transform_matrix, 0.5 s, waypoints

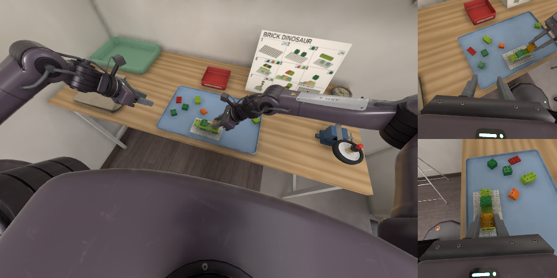R 489 76 87, 6 63 -78, 100 -10 0, 30. L 449 360 209, 48 -32 -82, -57 -82 0, 44. Camera 117 18 634, 45 11 -89, 24 -97 0
right matrix: 0.076 0.995 0.061 0.489 0.773 -0.097 0.627 0.076 0.630 -0.001 -0.777 0.087; gripper: 0.030
left matrix: 0.673 -0.566 0.475 0.449 -0.464 -0.824 -0.325 0.360 0.576 -0.002 -0.818 0.209; gripper: 0.044

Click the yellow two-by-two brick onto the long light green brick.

right matrix: 0.069 0.996 0.057 0.488 0.774 -0.089 0.627 0.080 0.630 0.001 -0.777 0.084; gripper: 0.001
left matrix: 0.673 -0.566 0.475 0.449 -0.464 -0.824 -0.325 0.359 0.576 -0.002 -0.818 0.209
